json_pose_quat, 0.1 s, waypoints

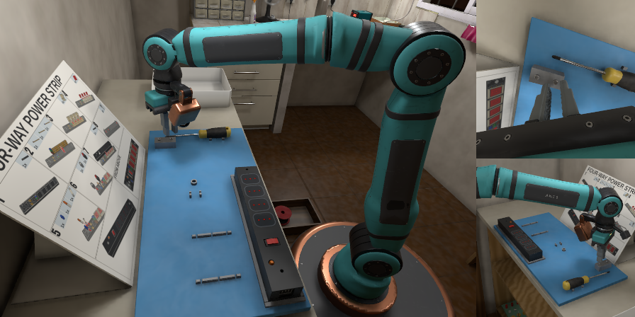R 698 -213 70, 0 0 -100, -80 -59 -1, 16. Camera 601 490 514, -12 -78 -61, -99 9 9
{"arm": {"position": [0.698, -0.213, 0.070], "rotation": [0.003, -0.893, 0.450, 0.000], "gripper": 0.016}}

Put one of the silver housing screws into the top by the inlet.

{"arm": {"position": [0.697, -0.212, 0.067]}}
